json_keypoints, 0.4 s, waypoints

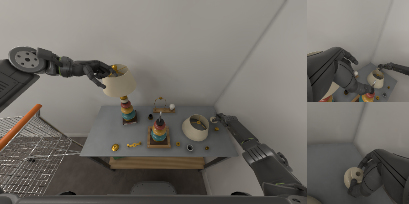R 586 -493 48, 28 24 -93, 66 -75 0, 16, tips 14 17 92, 14 56 93, 5 36 55, -8 34 50, -18 33 45. L 449 163 528, -27 -75 -61, -91 40 -8, 39, tips 13 -4 105, 12 -74 105, 6 -36 62, -8 -34 55, -18 -33 50. Base. Head 0 48. Camera 133 -1 756, 67 0 -74, 0 -100 0
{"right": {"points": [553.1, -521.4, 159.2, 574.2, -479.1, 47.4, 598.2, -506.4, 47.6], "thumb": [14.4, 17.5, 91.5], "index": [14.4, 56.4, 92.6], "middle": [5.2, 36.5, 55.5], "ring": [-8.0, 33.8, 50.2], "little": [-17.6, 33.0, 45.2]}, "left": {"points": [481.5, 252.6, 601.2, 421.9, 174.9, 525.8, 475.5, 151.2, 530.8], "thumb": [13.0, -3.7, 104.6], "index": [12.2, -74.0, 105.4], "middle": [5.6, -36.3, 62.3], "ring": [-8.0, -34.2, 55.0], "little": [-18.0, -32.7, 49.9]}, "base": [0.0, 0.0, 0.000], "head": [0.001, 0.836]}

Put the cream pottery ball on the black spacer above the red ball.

{"right": {"points": [552.5, -520.9, 165.1, 578.2, -483.7, 53.5, 592.8, -499.9, 53.5], "thumb": [14.4, 28.0, 87.0], "index": [17.5, 40.9, 84.1], "middle": [5.2, 36.4, 54.5], "ring": [-8.0, 34.7, 47.9], "little": [-17.5, 34.0, 43.5]}, "left": {"points": [481.2, 253.4, 601.0, 421.6, 175.7, 525.6, 475.4, 152.0, 530.6], "thumb": [12.8, -3.3, 104.6], "index": [12.2, -74.2, 105.4], "middle": [5.6, -37.1, 61.5], "ring": [-8.0, -34.3, 55.1], "little": [-17.7, -32.7, 49.5]}, "base": [0.0, 0.5, 0.000]}
